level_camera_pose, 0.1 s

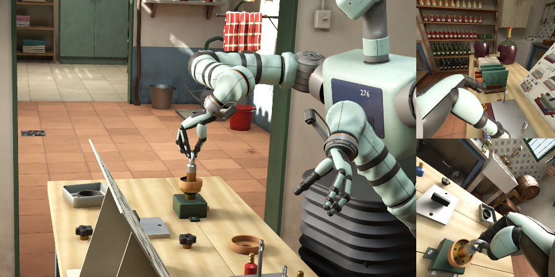R -20 417 1636, 0 100 0, -99 0 14, 1, tips 9 33 103, 18 41 105, 0 50 105. L 210 381 1203, -64 70 -31, -44 0 90, 81, tips 13 10 103, 18 -89 104, 3 -90 105. Base. Camera 571, 1 23 97, 100 -5 0
R495604659500600500401500514001t500500500i500500500m500500500 L553595551436570469456500590081t500500500i500500500m500500500 B500500500

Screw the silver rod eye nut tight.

R495604659500600500405500532000t509533479i497475485m503484492
